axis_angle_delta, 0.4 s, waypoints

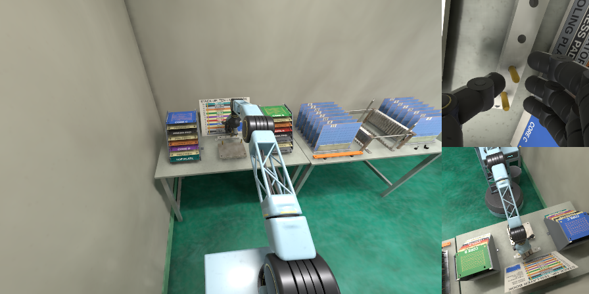R 1045 -7 72, 18 6 -98, 95 26 19, 22, tips 0 -24 176, 30 22 178, 0 22 178, -30 22 178. Base. Head -6 43. Camera 22 194 877, 73 -8 -68, -11 -99 0

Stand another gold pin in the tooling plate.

position: 0.0 0.0 -1.6; rotation: 0.99 0.10 -0.06 0.4; gripper: 0.9; thumb: 0.0 0.6 0.0; index: 0.0 -0.7 0.0; middle: 0.0 -0.8 0.0; ring: 0.0 -0.7 0.0
base: 0.0 0.0 -0.1
head: 0.1 0.0
